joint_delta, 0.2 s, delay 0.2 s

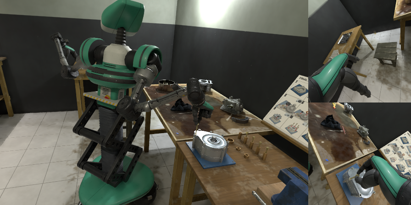R joints -41 0 111 117 95 -102 -52, -37 -546 157, 3 0 -100, 97 -24 3, 0, tips 15 36 124, 16 57 125, 6 45 63, -10 42 56, -22 42 50. L joints 5 50 79 90 59 -115 -44, 241 677 226, 0 0 -100, -100 0 0, 96, tips 15 12 123, 21 -106 124, 4 -106 125, -13 -107 122, -28 -104 102. Torso joints 201. Base. Camera -838 -746 581, 81 44 -39, 50 -86 6

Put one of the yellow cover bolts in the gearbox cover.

R512487483498482511480501t501510497i502491497m500500500r500500500l500500500 B500500500
